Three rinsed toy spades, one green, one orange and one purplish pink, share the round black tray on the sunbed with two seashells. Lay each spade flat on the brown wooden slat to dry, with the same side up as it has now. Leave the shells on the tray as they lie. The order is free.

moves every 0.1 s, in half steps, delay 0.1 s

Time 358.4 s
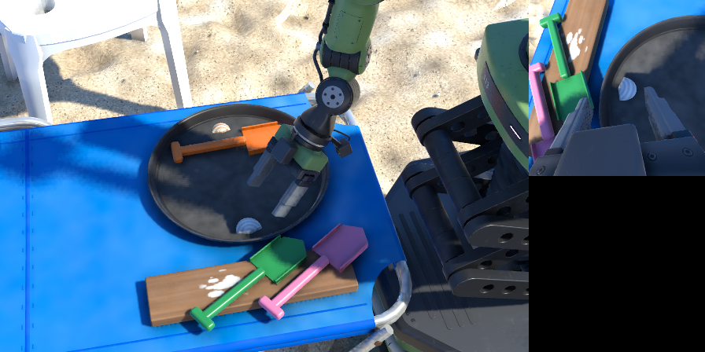C550 R499791488448579467448501585079e537683508

R515502611502522494500
R517504612502522494500
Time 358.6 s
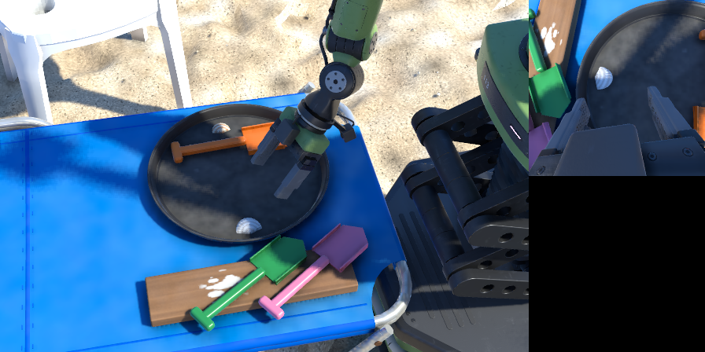C550 R501792500447580472455501589080e539683514

R515504614504522495500
R517504612504520495500
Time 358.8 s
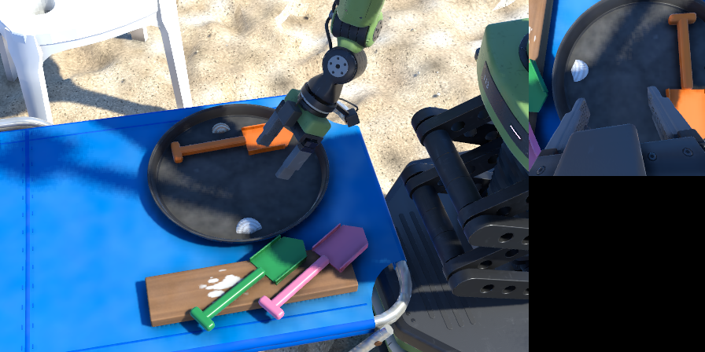C550 R502792512446581478463501593080e542683519

R516502609503520497500
R516502604503518497500
